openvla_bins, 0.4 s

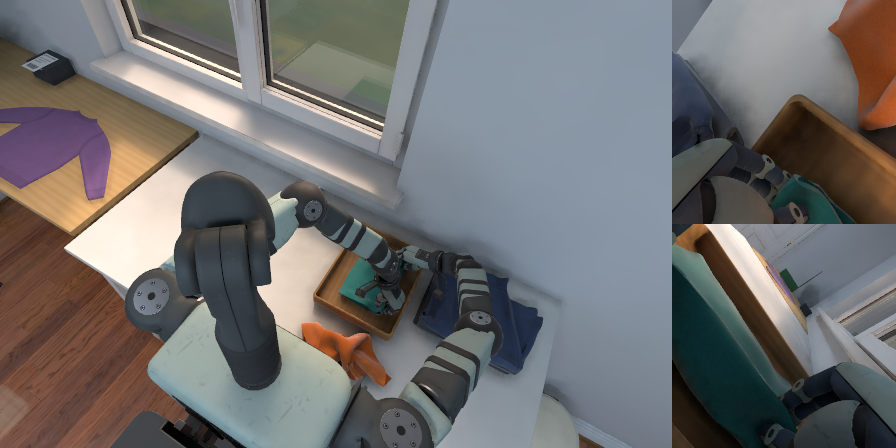R 199 124 1167, -30 35 89, -79 -61 -2, 2, tips 16 37 101, 19 52 106, 5 52 106, -11 45 103. L 124 229 1082, -36 41 84, -79 -61 -4, 3, tips 14 -36 103, 18 -52 105, 3 -51 104, -10 -48 103. Base. Camera 1028, 7 -60 -80

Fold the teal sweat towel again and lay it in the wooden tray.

129 129 128 135 119 135 0 128 128 128 128 128 128 128 128 128 128 128 128 129 129 128 134 119 135 0 129 128 128 128 128 128 128 128 128 128 128 128 128 128 128
